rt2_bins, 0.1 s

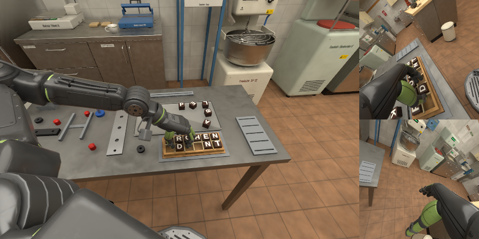R 391 -412 348, 0 0 -100, 100 0 0, 96, tips 15 -12 123, 21 106 124, 4 106 125, -13 107 122, -28 104 102. L 362 169 43, -2 -6 -100, -56 83 -4, 37, tips 15 -21 125, 24 -73 126, 7 -73 126, -10 -41 65, -21 -38 59. Base. Head 27 47. Camera 93 35 489, 61 31 -73, 45 -89 0

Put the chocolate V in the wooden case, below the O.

0 128 128 128 128 128 128 0 128 128 128 128 128 128 128 128 128 128 128 128 128 128 128 129 130 135 128 128 126 156 128 128 128 128 128 128 128 128 128 128 128 128 128 128 128 128 128 128 128 128
